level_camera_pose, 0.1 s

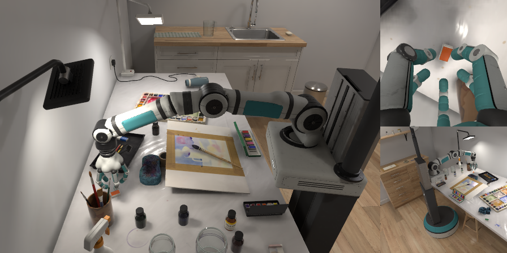R -295 814 820, 0 100 0, -9 0 -100, 50, tips 0 -33 147, 32 -10 147, 19 27 146, -19 27 147, -32 -10 147. Base. Camera 891, 2 55 84, 100 -3 0
R426703455500600500491500400050t500500500i500500500m500500500r500500500l500500500 B500500500

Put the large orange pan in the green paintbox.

R426706455500600500491500400051
